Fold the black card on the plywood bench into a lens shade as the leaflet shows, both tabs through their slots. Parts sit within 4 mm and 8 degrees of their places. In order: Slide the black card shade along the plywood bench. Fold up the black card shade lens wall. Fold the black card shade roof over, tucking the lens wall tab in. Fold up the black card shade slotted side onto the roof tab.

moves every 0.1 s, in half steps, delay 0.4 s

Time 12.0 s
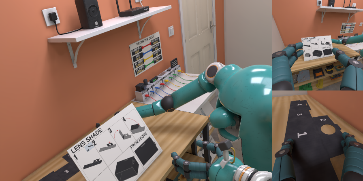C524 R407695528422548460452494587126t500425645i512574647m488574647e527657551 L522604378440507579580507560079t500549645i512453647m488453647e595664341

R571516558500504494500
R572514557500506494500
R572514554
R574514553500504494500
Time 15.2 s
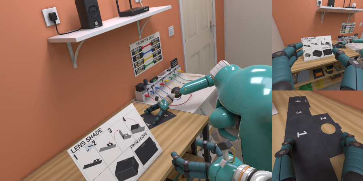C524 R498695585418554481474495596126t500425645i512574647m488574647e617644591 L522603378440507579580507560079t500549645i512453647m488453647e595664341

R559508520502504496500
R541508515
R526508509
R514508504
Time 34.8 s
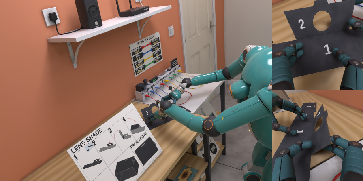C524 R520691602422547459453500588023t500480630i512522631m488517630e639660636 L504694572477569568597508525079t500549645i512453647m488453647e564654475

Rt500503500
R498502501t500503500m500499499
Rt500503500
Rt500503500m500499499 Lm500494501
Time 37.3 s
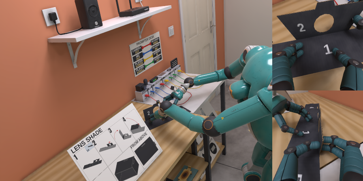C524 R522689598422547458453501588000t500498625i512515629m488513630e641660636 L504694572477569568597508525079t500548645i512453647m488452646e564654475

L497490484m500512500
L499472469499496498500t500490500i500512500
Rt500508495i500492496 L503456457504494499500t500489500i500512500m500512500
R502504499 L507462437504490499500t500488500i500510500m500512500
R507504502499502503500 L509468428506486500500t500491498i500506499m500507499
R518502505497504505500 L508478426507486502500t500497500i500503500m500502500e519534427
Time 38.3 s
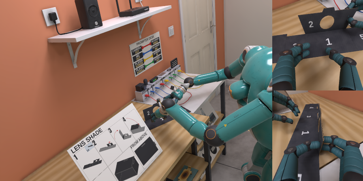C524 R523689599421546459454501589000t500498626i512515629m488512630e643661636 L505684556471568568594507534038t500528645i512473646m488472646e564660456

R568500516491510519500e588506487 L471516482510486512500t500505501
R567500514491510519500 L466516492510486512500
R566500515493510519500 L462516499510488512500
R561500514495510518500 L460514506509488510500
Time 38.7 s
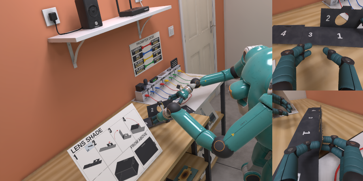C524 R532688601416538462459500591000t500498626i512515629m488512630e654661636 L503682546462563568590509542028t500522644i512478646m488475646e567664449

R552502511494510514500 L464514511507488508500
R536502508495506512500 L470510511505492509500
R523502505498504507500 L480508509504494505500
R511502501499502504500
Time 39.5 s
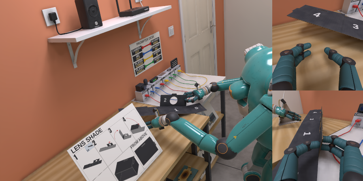C524 R555687607405515471471500596000t500498626i512515630m488512630e684671618 L488686546442548566580515558035t500527645i512475646m488474646e571668453

hold
R502500499 L500502500
R503498497
hold
L500502500
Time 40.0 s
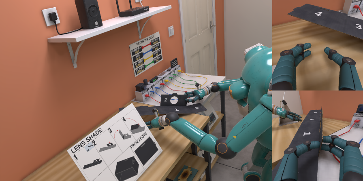C524 R555687607405514471471500596000t500498626i512516630m488512630e684672617 L488686546442548566580515558035t500527645i512475646m488474646e571668453

R500502500
hold
L497504505503500503500
L494510514506500506500
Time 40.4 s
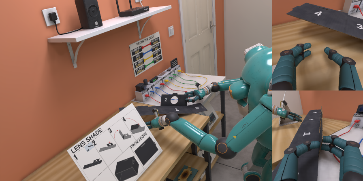C524 R555686607405514471471500596000t500498626i512515630m488512630e685671618 L488686546442548566580515558035t500527645i512475646m488474646e571668453

L488518529509500508500
R498502501500498500500 L480522544514500512500
L474522552514502512500
L471520555509502508500
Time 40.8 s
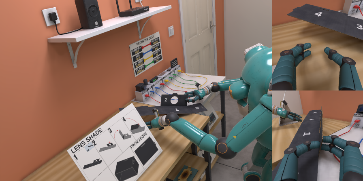C524 R555686607405514471471500596000t500498626i512515630m488512630e684671618 L488687547442547567580516558035t500527645i512475646m488474646e571668453

L469512554506500505500
R500500500502500499500 L467508548
R498502501505500496500 L469500535497500499500
R495504497510502491500 L472490519495500497500
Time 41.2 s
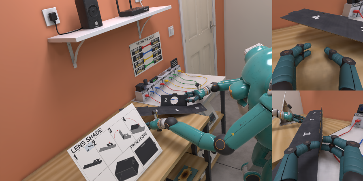C524 R555687607406514471470501595000t500498626i512516630m488512630e684671618 L483691556439535571579517559035t500527645i512475646m488474646e570666464

R494504495512502490500e487440567 L479486507495500497500
R496500495510502493500 L487482500497502497500
R497498490510500493500e494500502 L493480498497502497500
R495502491512500490500e501536468 L495478497494504495500
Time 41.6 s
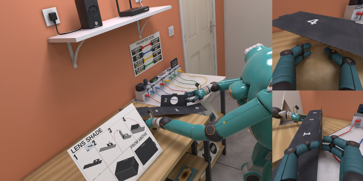C524 R555687607406518471471499596000t500498626i512516630m488512630e683666625 L476692565439534571579517560035t500527645i512475646m488474646e564655474

R494506494515502487500 L496460499492508494500e484478490
R492508496518504484500 L501446497491512492500e480472483
R492508496520502483500 L508434498489516493500
R492510494518500484500 L516426499487522492500t500500501
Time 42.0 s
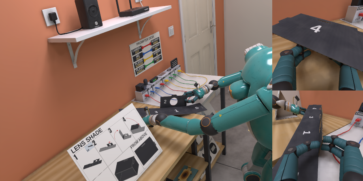C524 R554687606407525474471494596000t500498626i512515629m488512631e682662629 L474689566440537571579517559035t500527645i512475646m488474646e562652475

R487512493514500485500 L523420499486526490500
R484512495512498490500 L529418497485528492500
R475508493506496494500 L532418494486528494500
R466508492503494497500 L538424494487528493500
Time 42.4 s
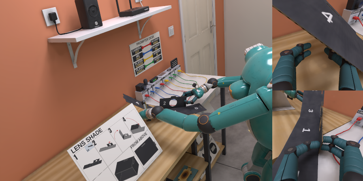C524 R553688605410537479472486595000t500498626i512515629m488512631e680671620 L474678565448544573585517551035t500527645i512475646m488474646e557645471

R457508489502492499500 L548430500490526495500
R450508488500490500500 L558436505491524497500t500500499
R445506486500488500500 L565450513492522496500
R441506485499488498500 L571470520493518498500
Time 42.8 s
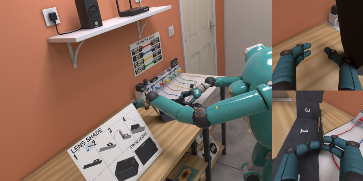C524 R549689603413546481470480593000t500498626i512515629m488512630e673674620 L481660565465554577594516531035t500527646i512475646m488474646e552634467

R436506482499488498500 L574494527496514499500
R436506484500488500500t500509495i500492497m500488494 L569518533497508499500e506522505
R446506488500488500500 L559540536499502498500
R459506490500492500500 L548554533500498500500
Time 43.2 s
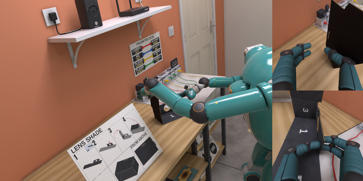C524 R538689600415546475463480590000t500498626i512515629m488512630e659673625 L495645567483561578598515511035t500527645i512475646m488474646e549626464

R475506493500496500500e475502495 L539560530500496500500t500501501
R486506496e487504493 L531558524
R493506498500498500500e495502497 L524552517
L517544514
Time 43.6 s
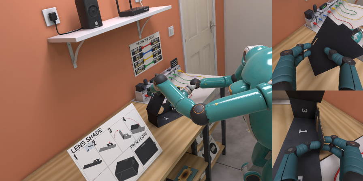C524 R527689598417546469456480587000t500498626i512515629m488512631e648671627 L508649573486562577599514506035t500526645i512475646m488474646e550630465

L509532510
L506520506
L503512501
L500504500
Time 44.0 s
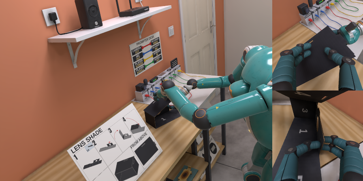C524 R523689597418546467454480587000t500498626i512515629m488512631e644671626 L515662578485563577599514508035t500527646i512475646m488474646e553637466

hold
hold
hold
hold
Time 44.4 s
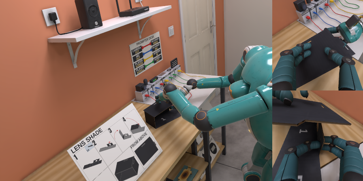C524 R523689597418546467454480586000t500498626i512515629m488512631e644671626 L517667579485562577599514508035t500527646i512475646m488474646e554640467

L498500501
L498498501
hold
L498500501
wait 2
L500508500
L501518502
L501524502
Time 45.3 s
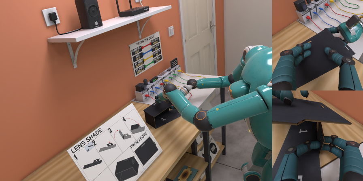C524 R523689597418546467454480586000t500498626i512515629m488512631e644671626 L517666579485563577599514508035t500527646i512475646m488474646e554640467

L501524502
L500520500
L499516498t500501500
Rm500487492 L497512499
L496508499
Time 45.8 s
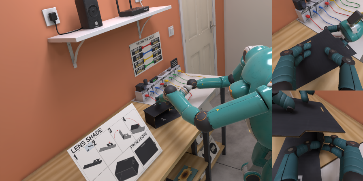C524 R523689597418546467454480586000t500498626i512515629m488512631e644671626 L517669580485562577599514508035t500527646i512475646m488474646e555641467

Lt500503501
L497508499t500503501
Lt500503501
hold
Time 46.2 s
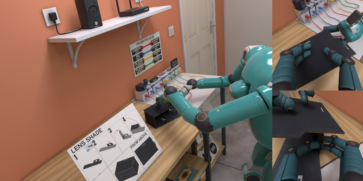C524 R523689597418546467454480586000t500499626i512515629m488513631e644671626 L518669580485562577599514508033t500525645i512475646m488474646e555641467

hold
R500504500497500499500 L497506499t500504501
R498502501495500497500
R499502503494500495500 L499504498
R497502503492500496500
R495502506490500495500 Lt500503501
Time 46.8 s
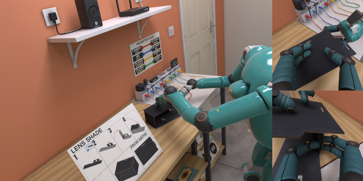C524 R523689597418546466454481587000t500499626i512515629m488513631e644671626 L517669580485562577599514508034t500526645i512475646m488474646e555641467

R496502508488500495500 L500504500
R496502508488500495500
R496502508490500495500 Lt500503501
R496502508490500495500t500509493i500495498
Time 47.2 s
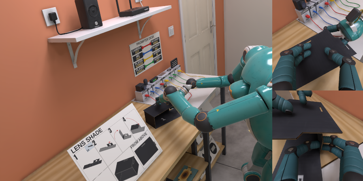C524 R523689597419547464453486587000t500498626i512514629m488513631e643671627 L517669580485562577599514508035t500527645i512475646m488474646e555641467

R496502508487502493500
R496504508487502493500
R496504508487500493500
R497504505490500495500 Lt500501500
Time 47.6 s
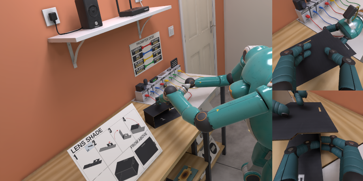C524 R523689597421547460452496588000t500498627i512513629m488513631e642670628 L517669580485562577599514508035t500527646i512475646m488474646e555641467

R497504505492500496500 Lt500499500
hold
Rt500510493
L498504501
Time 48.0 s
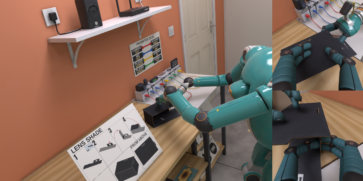C524 R522689598423547456453505588000t500498626i512513629m488512631e641669628 L517670580485562577599514508037t500529646i512475646m488474646e555641467

Lt500499499
hold
L500502500
L500508500
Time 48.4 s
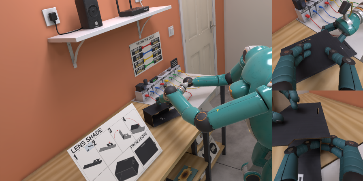C524 R522689599424547455453507588000t500498627i512513629m488512631e640669628 L517670580485562577599514508036t500528646i512475646m488474646e555641467

L500516500
L500522500
L500524500
L498524501
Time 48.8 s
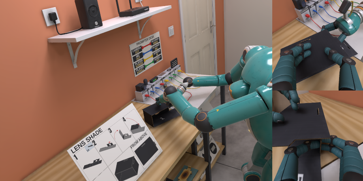C524 R522689599424547455453507588000t500498627i512513629m488512631e640669628 L517670580485562577599514508035t500527645i512475646m488474646e555642467

L500526500t500500501m500500501
hold
hold
L499522503t500501501
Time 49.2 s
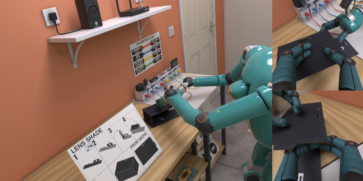C524 R522689599424547456453506588000t500498627i512513629m488513631e640669628 L517673579485562577599515508035t500527645i512475646m488474646e556643467

Lt500502501
L499520503m500501501
hold
Rt500511492 Lt500503501
Lm500502502
Rt500510492i500496498m500488493
Rt500504497i500498499m500494497 L499520503t500503501
R499500503t500499500i500501500m500500501
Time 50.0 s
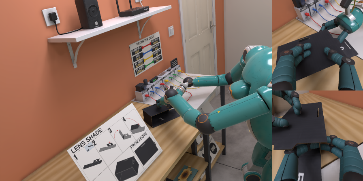C524 R522689599423547456453506588000t500498627i512513629m488513631e640669628 L517673579484561577599515508034t500526645i512475646m488474646e556643467

Rt500498500i500502500m500502500 L499518503t500503501
Rt500497500i500503500m500503500
Rt500496500i500504500m500504499 Lm500500501
Rt500484502i500509500m500509499 Lt500502500
R506496505t500478503i500517503m500516500
R514492512503502501500t500475505i500524514m500522511 Lm500499500
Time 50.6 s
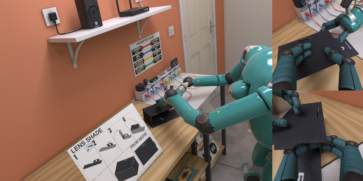C524 R522689599424547456453507588002t500496627i512515629m488515631e640669628 L517673579484562577598515508035t500527646i512475646m488475647e555643467

R530484522t500479511i500527516m500526516
R545476530503502501500t500475515i500527512m500527513 Lm500498500
R553474529500506500500t500470512i500527505m500522506 Lm500498501
R551476522494510495500t500469506i500525501m500526501
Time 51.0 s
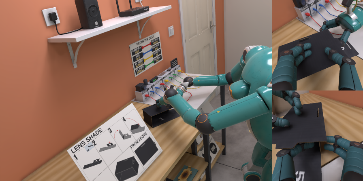C524 R524688600423547456453506588038t500476630i512531635m488530633e642668629 L517673579484562577598515508035t500528646i512475646m488476647e555643467

R542478508486514490500t500477502m500519500 L501518502
R535478497479516486500
R529480493472518484500m500504500e523504495
R529482491471520482500t500495499e521506493
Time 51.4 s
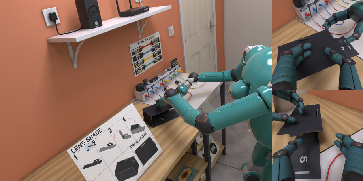C524 R534682605422547460458507590105t500441646i512566647m488562647e653665633 L517673579484562577599515508035t500527645i512475646m488475646e555643467

R530484489471520482500e519504494 L501520502m500498502
R528482489471518482500e520504496
R528482489471518482500t500499500
R528482489471520482500 Lt500502501
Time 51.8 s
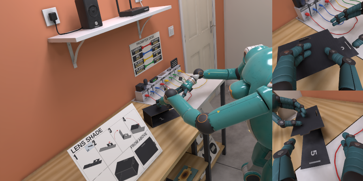C524 R541678604422549461470525592126t500429646i512574646m488574646e658664633 L517673579484562577599515508035t500527645i512475646m488475646e555643467

R526484490471520482500
R520488491471520482500 Lm500497501
R512494492472520484500
R506500492472518484500
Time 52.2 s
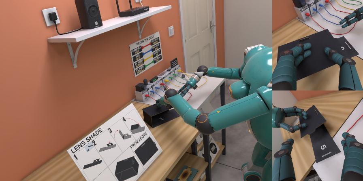C524 R548673601423552462491550586126t500425645i512574646m488574647e664665632 L517673579484561577598515508035t500527645i512475646m488475646e555643467

R501504491472518484500
R498506492472520484500 Lt500503501
R498508492472520484500
R498508492470520484500 Lm500498502
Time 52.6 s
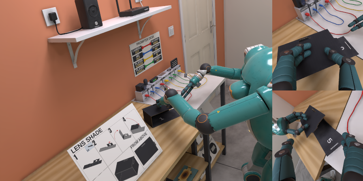C524 R552671599424554463511567574126t500425645i512574646m488574647e665667630 L517673579484561577599515508035t500526645i512475646m488474646e555643467

R498508492472520484500
R496508493472520484500
R496508493472520484500 Lt500503501
R498508494474518485500
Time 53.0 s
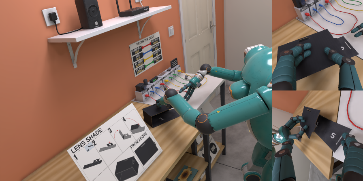C524 R552673597425554462529578555126t500425645i512574646m488574647e663671627 L517673580484561577599515508035t500526645i512475646m488474646e555643467

R499506496479514488500
R497504497487510492500 Lm500497501
R497504499492506496500
Lt500504500
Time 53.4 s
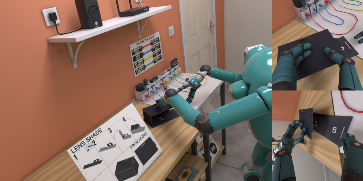C524 R552674595426555462545583533126t500425645i512574646m488574647e662674623 L517673579484561577598515508035t500527646i512475646m488475647e555643467

R499502503 Lm500497501
hold
Lt500504501
hold
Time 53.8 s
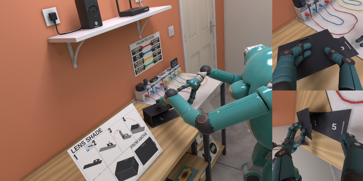C524 R552675594426556462550583524126t500425645i512574646m488574647e661675622 L517673580484561577598515508035t500526646i512475646m488474647e555643467

Lm500496502
R497500503
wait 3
R498506501
R496510499 Lt500504502
R496512499
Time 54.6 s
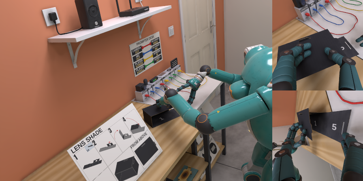C524 R552674595426556462550583525126t500425645i512574646m488574647e661675622 L517673580484561577598515508035t500527645i512475646m488475646e555643467

R496512499502500499500 Lm500496502
R496514499
R495512497
R495512497
R497512499 Lt500505501
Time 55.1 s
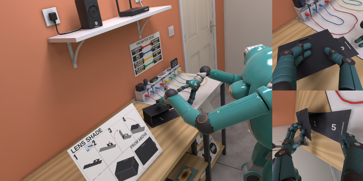C524 R551676595426556462550583525126t500425645i512574646m488574647e661676622 L517673580484561577598515508035t500526646i512475646m488474647e555643467

R498512501 Lm500496501
R499512503
R499512503
R499512503
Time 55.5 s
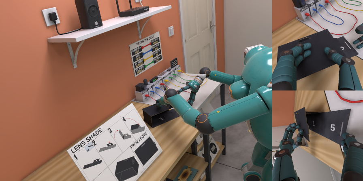C524 R551678594426556463550583525126t500425645i512574646m488574647e661676621 L517673580484561577599515508035t500526646i512475646m488474647e555643467

R498512501 Lt500505500
R498500501
Ri500501500
Lt500505501
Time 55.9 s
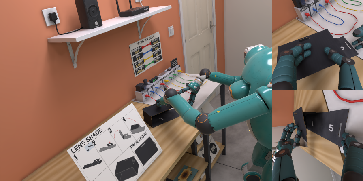C524 R551681594426556462550583525126t500425645i512574646m488574647e662677620 L517673580484561577599515508035t500526646i512475646m488474647e555643467

Lt500505501
hold
hold
R491502499
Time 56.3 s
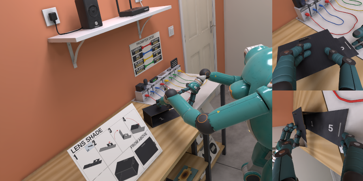C524 R551681594426556463550583525126t500425645i512574647m488574647e662677620 L517673580484561577598515508035t500527645i512475646m488474646e555644467

R486502494 Lm500495502
R486502494 Lt500505502
R488502495
R491498499m500499500
R493492498i500498501
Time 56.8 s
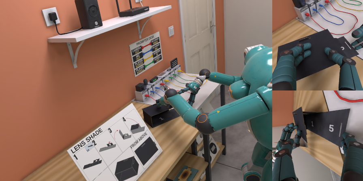C524 R549680593426556462550583525126t500425645i512574647m488574647e660677620 L517673580484561577598515508035t500527645i512475646m488474646e555643467

R493482498i500497501m500497501 Lm500496502
R493472498
R488462495i500495502m500495502 Lt500506501
R483456493i500494502
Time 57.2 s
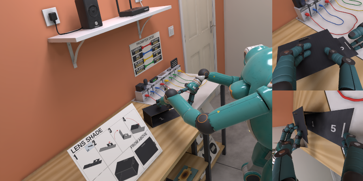C524 R548680593427557463551582526126t500425645i512577646m488577645e658677621 L517673580484561577599515508035t500526646i512475646m488474647e555643467

R476450489m500494502
R468452485i500493503m500494503
R461456483i500493503m500493503 Lm500496501
R456464480i500493503
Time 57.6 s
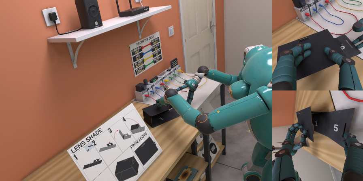C524 R547672592427557463551582526126t500425645i512577645m488577645e653675623 L517673580484561577598515508035t500527646i512475646m488474647e555643467

R453472477i500493503
R455480478m500495502
R471492486
Ri500499500m500500499
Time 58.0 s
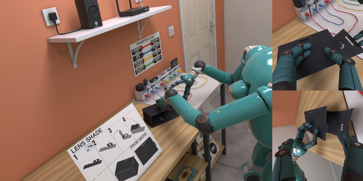C524 R540662589427558463551582526126t500425645i512574647m488574647e641671626 L517673580484561577598516508035t500527645i512475646m488474647e555643467

Ri500501499m500502499
R497504499i500503499m500504499 Lt500505501
R498502501i500504499m500505499 Lm500497501
R508498504i500505498m500505498
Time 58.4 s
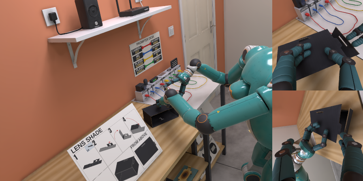C524 R534659586427557463551582526126t500425645i512568649m488568649e634670626 L517673580484561577599515508035t500527645i512475646m488474647e555643467

R520494510497502503500m500504498
R538500520e544512499
R551516528m500501500
R553534529
